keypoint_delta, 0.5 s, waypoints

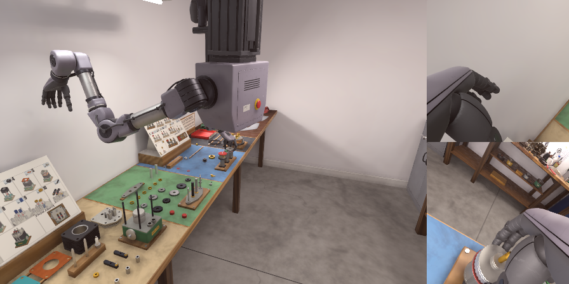R 124 708 1778, 0 100 0, 88 0 -47, 51, tips 13 12 124, 23 79 126, 5 78 125, -12 42 56, -28 40 51. L -646 248 1105, 0 100 0, 80 0 -60, 96, tips 15 12 123, 26 -105 124, 5 -106 125, -16 -106 122, -40 -102 103. Base. Camera 1618, 0 35 94, 100 0 0

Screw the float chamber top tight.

R500500502487501456511501542t501498500i500502500m500502499r500499500l500500500 L500500500 B500500500
